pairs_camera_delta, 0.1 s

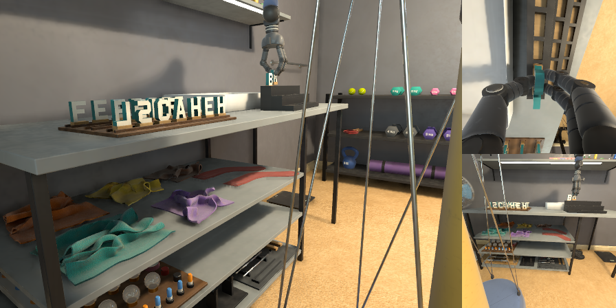R 207 -398 1478, 7 98 17, 85 3 -53, 10, tips 0 -16 176, 15 16 178, -15 16 178. Base. Camera 906, -2 -98 -21

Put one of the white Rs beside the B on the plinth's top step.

position x=+0 y=+4 z=+0 rotation rx=-0.3 ry=-0.2 rz=-0.1 grip=-10 thumb thumb_x=+0 thumb_y=+10 thumb_z=-5 index index_x=+0 index_y=-7 index_z=-3 middle middle_x=+0 middle_y=-8 middle_z=-3 | base forward=+0 left=+0 turn_left=+0.0
